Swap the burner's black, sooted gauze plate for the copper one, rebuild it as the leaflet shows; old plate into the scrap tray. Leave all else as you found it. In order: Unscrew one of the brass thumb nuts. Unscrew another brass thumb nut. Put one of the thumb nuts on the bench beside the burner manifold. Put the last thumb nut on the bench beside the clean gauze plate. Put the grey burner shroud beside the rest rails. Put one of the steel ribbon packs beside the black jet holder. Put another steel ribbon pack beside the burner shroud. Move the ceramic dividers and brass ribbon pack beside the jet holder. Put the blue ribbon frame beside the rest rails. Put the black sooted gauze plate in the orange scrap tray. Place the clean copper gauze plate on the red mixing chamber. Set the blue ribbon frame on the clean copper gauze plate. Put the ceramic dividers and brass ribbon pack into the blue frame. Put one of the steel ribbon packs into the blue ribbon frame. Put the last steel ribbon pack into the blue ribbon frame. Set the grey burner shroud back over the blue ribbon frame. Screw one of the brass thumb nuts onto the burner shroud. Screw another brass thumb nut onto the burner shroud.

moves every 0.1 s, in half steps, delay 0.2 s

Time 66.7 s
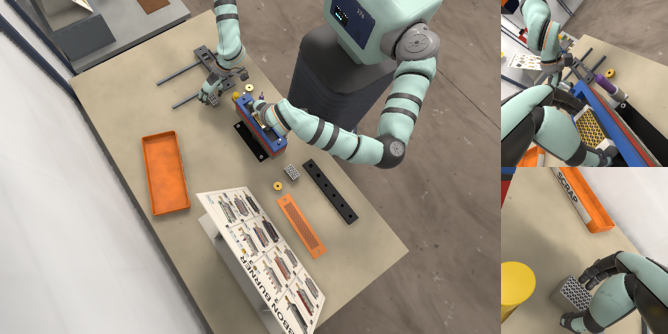C572 R469729388500600500418500443044t512511604i518567605m503568605e484649468 L511704354500600500557500418059t513495605i517424606m503424605e591673316

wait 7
R502496502
R502484502
R502468502t500497500i500502500m500502500
R502444500t500492500i500508500m500508500 L502492502
R504424500t500489500i500511500m500510500 L502488502
R512410494m500508500 L502482502
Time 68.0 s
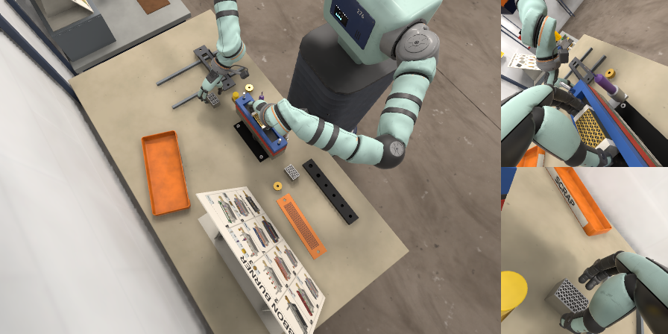C572 R469723388500600500418500443049t512508605i518570606m503570605e485645469 L511703354500600500557500418059t513495605i517424606m503424605e591672316

R520404488 L502476502
R530406478 L502472502
R540414470 L502468502
R552426459 L502466502
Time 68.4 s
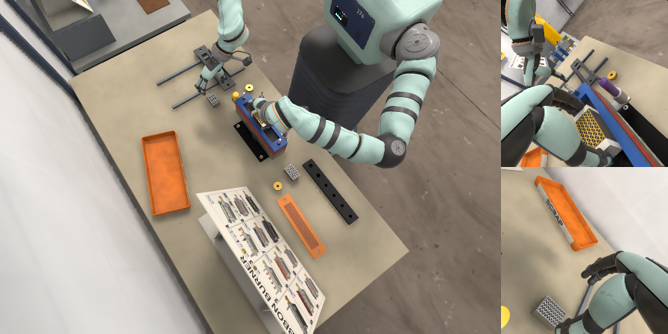C572 R472703385500600500418500443066t512500605i518579605m503578605e488633470 L511699354500600500557500418059t513495605i517424606m503424605e591670316

R563442451 L504464498
R571462445 L518456480500494500500
R575478443 L532452460500488500500
R579494441 L549460441500484500500m501507500
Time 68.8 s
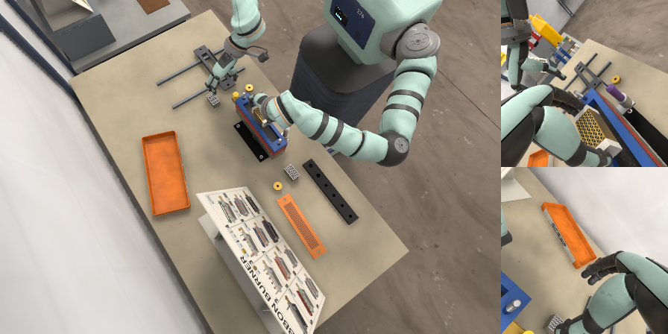C572 R485691375500600500418500443066t512500604i518579605m503578605e495626460 L512692352500600500559500419059t513495605i517424606m503424605e592666315

R579508441 L559474427500484500500
R575520441 L561486421500486500500
R569530447 L561496421500486498500
R554536461498500500500e527532446 L561506423500484498500
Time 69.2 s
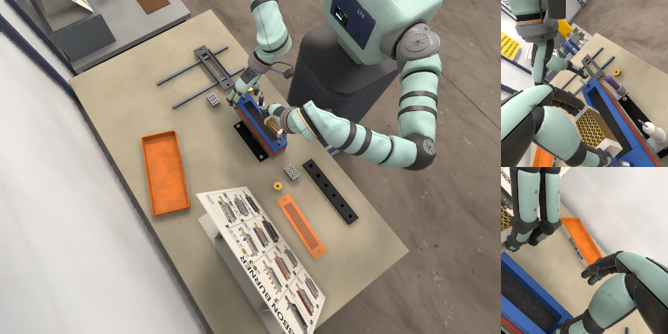C572 R502692361500600501418500443066t512500604i518579605m503578605e503627444 L524686336499600500568501426059t513495605i517424606m504424606e608662311

R538534474e516534460 L561514425500484498500
R520518488 L559522427498486500500
R506504500 L557530429498486500500
L553544433498484498500
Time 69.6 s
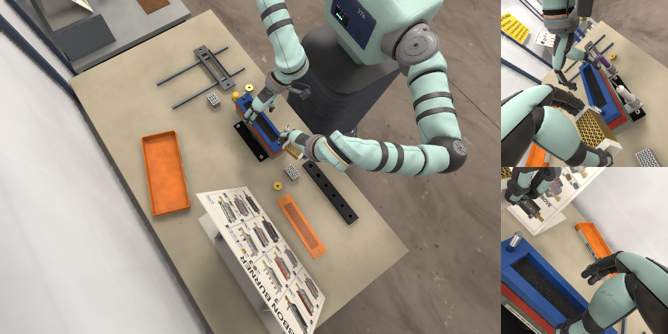C572 R511699354500600500418500443066t512500604i518579605m503578605e508632435 L537690319499600500576501435059t513495605i517424606m504424606e624660310

L549554437500484498500
L543566444500486500500
L539574454498484500500e526512504
L530582466498484498500
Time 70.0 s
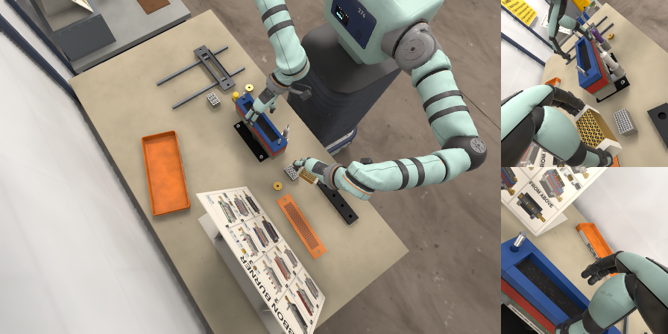C572 R511700354500600500418500443066t512500604i518579605m503578605e507632436 L548703304500600501583501444059t513495605i517424606m504424606e635662312

L522586476498484500500
L512578488500486500500
L506560496500486500500
L502532502
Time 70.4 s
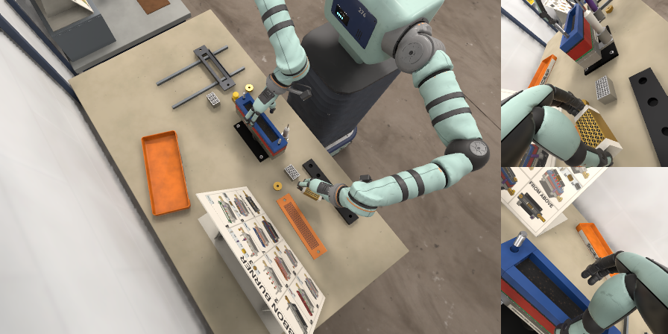C572 R511700354500600500418500443066t512500604i518579605m503578605e507632436 L553722298500600501589500454059t513495605i517424606m504424606e639667313

hold
hold
hold
hold
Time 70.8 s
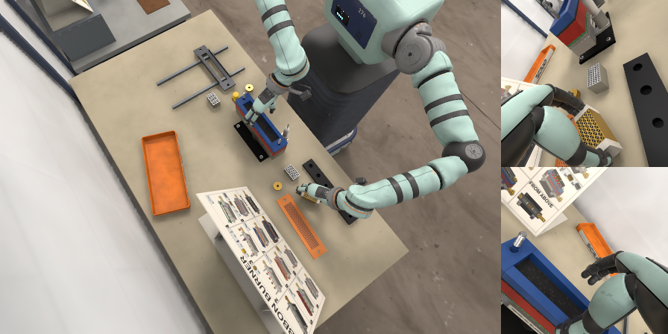C572 R511700354500600500418500443066t512500604i518579605m503578605e507632436 L553726298500600500590500457059t513495605i517424606m504424606e639669313

hold
hold
R502496504 Lm500507500
hold
Lm500507499
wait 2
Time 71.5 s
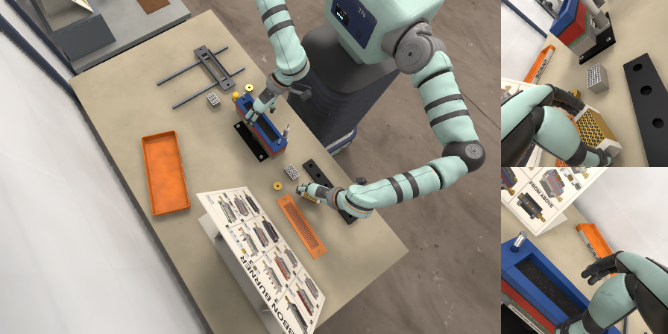C572 R511700354500600500418500443066t512500604i518579605m503578605e507632436 L553726298500600500590500457059t513495605i517424606m504424606e639669313

Li500512500
hold
hold
hold
hold
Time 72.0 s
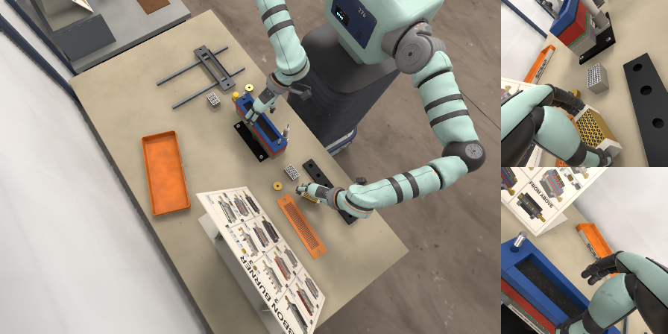C572 R511700354500600500418500443066t512500604i518579605m503578605e507632436 L553726298500600500590500457059t513495605i518424606m504424605e639669313

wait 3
R500500504 L500496502m500507500
R500514504 L500504504498498500500
R500530502 L500512504
R500528502 L500510504
R500520504 L500506502
R500510504
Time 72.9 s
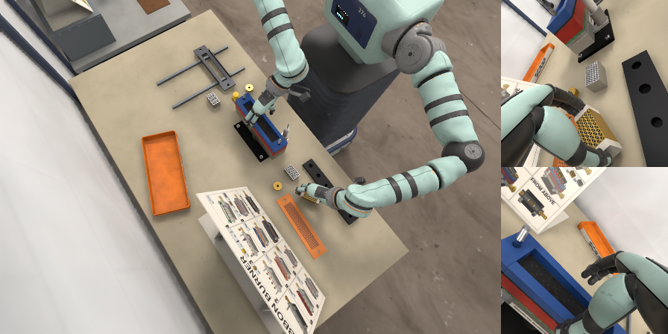C572 R511704354500600500418500443066t512500604i518579605m503578605e507635434 L553729298500600500591500458059t513495605i518424606m503424606e639670313

L502496504
hold
Rt500503500i500498500m500497500 Lt500486499i500509500m500505500
Rt500508500i500492500m500491500 Lt500495500i500503500m500502500
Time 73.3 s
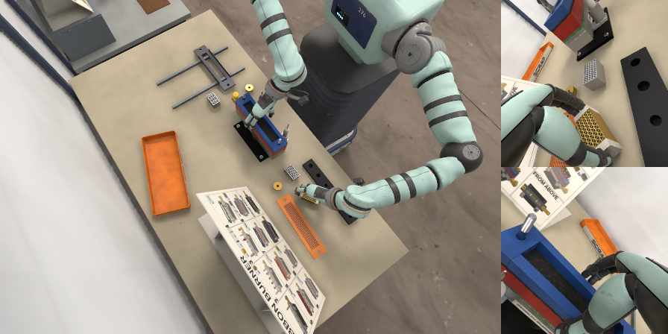C572 R511707354500600500418500443066t512500604i518579605m503578605e507636434 L553729298500600500591500458059t513495605i518424606m503424606e639670313

Rt500512500i500489500m500488500 Lt500501500i500499500m500499500
Rt500512500i500489500m500488500 Lt500501500i500499500m500499500
Rt500511500i500490500m500495500 Lt500501500i500498500m500498500
Rt500505500i500498500m500499500 Lt500502500i500498500m500497500
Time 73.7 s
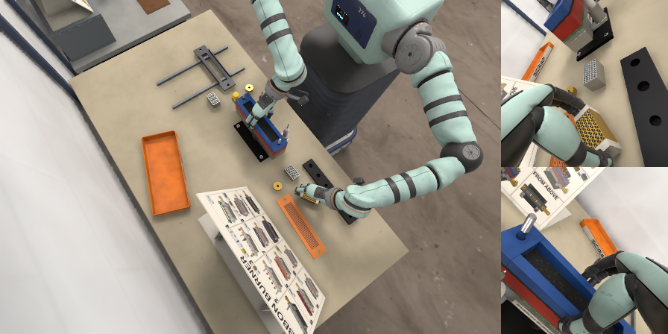C572 R511707354500600500418500443049t512508605i518569606m503569605e507636434 L553729298500600500591500458062t513497605i518423606m503422606e639670313

R502496504t501513499i499494499m500496499 Lt500507500i500494500m500494500
Rt501520497i499490498m500494498 Lt500509500i500493500m500493500
Rt501519497 Li500496500
Rt501520497i500487499m500491499 Li500499500
L502494502
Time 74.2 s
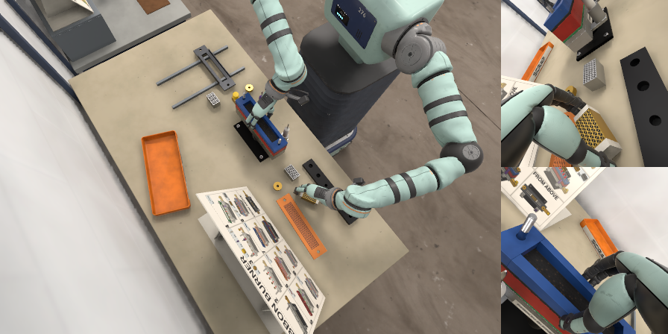C572 R511707354500600500418500443047t512510605i518569605m503569605e507636434 L553729298500600500591500458079t513506605i518415605m503415606e639670313

Rm501491499 L502484502
L500472504
R500492504 L500466504
R502486504 L502468504i500499500
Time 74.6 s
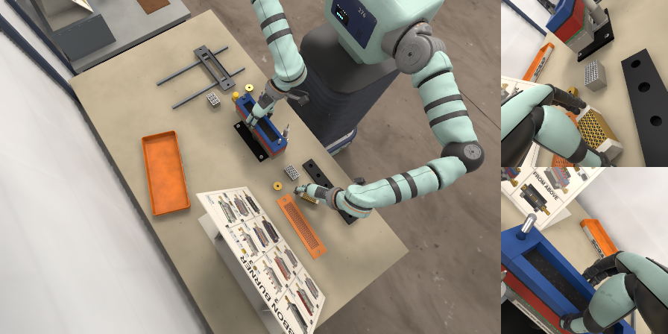C572 R511707354500600500418500443047t513509605i518569606m504569606e507636434 L553727298500600499591500458080t513507604i518415606m503414606e639669313

R502476502 L502468504
R500466502 L502468502
R500458504 L500468502
R502454504 L500468504
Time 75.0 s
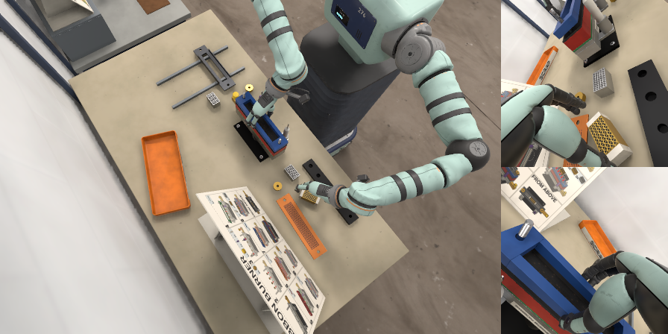C572 R511703354500600500418500443047t513509605i518568606m504569606e507633435 L553721298500600499591500458080t513507604i518415606m503414606e640666313

R502454504 L502470504
R500456504 L500468506500498500500t500497500i499500500m500501499
R500460502 L486456524502486502500t500491500i500506500m500507499
R498464506500502500500 L470444544502472502500t500489500i500509500m500511500
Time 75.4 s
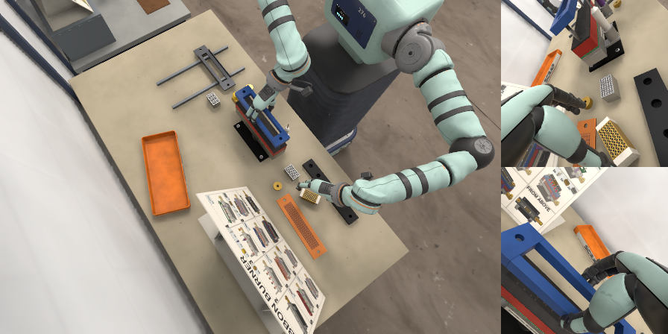C572 R511694354500600500418500443047t513509605i518568606m504569606e508628437 L553714298500600500591500458079t513506604i518415606m503414606e640663313

R478462522500506500500 L459440560502466502500t500496500i500509499m500505500
R456464542500510500500 L451440571502466502500t500496500i500502499m500505500
R435484557500512500500 L447444577504466502500t499500500m500501500
R423506565500512500500 L445450577504466504500t500494500i500501500m500502500
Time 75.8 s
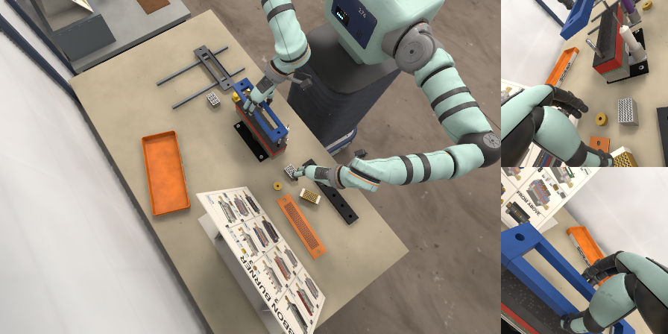C572 R506687358500600500415500447047t513509605i518568606m504569606e506624442 L544703310499600501598501480061t513497605i518425605m503423605e639656313

R419522567500512500500e453520553 L443454579504466504500t500499500m500502500
R421528565500512500500e455524556 L443458579504466502500t500494500i500505500m500503500
R423534565500512500500 L443462581502466502500t500501500i500501500m500501500
R423536565502512500500 L443468583502466504500
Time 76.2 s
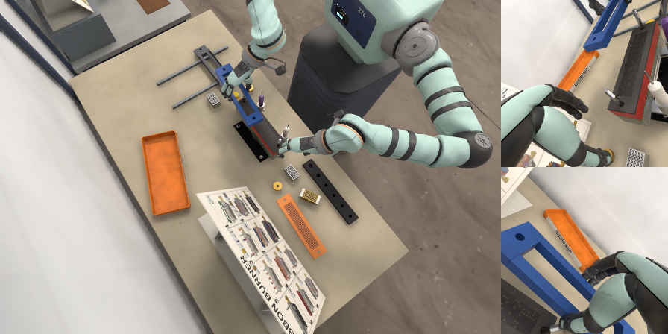C572 R488691372500600499411500454047t513509605i518568606m504569606e497626454 L531693326497600502600503506055t513494605i518426605m503426605e628656311

R425538565502512500500 L443480585504464504500
R427538563500512502500 L443492585504464504500
R427542563500514502500 L445518579502466502500
R427546561500512500500 L453542567502466502500
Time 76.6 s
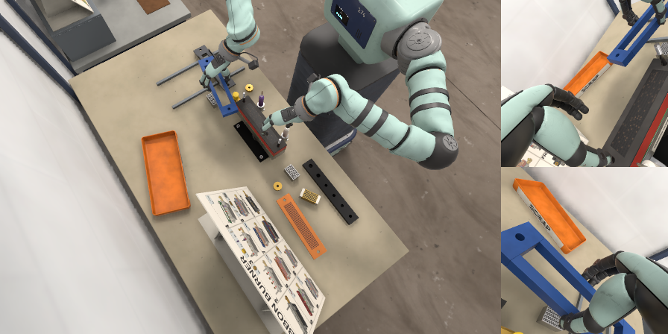C572 R471701385500600500407500463047t513509605i518568606m504569606e490631465 L518689344494600503595505532056t513495605i518426605m503426605e606656312

R427548559500512500500 L472554544504466504500
R429548559500512500500 L488554522504468504500
R433552557500512502500t502520497i499487498 L500534510502480502500
R439556553500512502500
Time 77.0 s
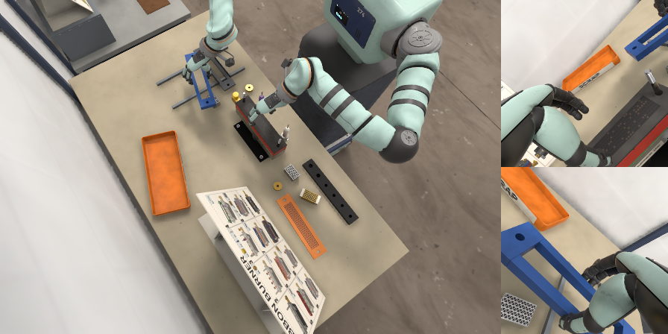C572 R455712398501600500404501472047t513509605i518568606m504569606e486638474 L511700354492600503583505555056t513495605i518426605m503426605e591661316

R454554541500514500500
R470546530500512500500
R486526516500506502500
R498506504
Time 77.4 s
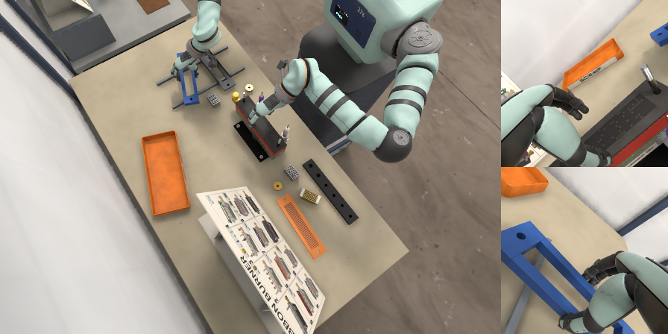C572 R444725408501600500402501481046t513509605i518568606m504569606e483647477 L511702355491600503582505557056t513495605i518426605m503426605e590661316

hold
hold
hold
hold
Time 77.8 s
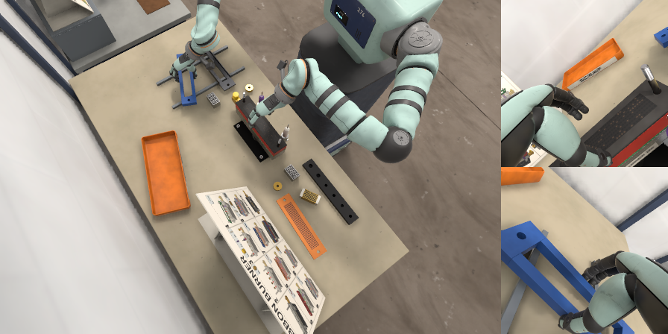C572 R443726408500600500402500481046t513509605i518568606m504569606e483648477 L511702354491600503582505557056t513495605i518426605m503426605e590661316

R502494500
R504492498
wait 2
R502496502
hold
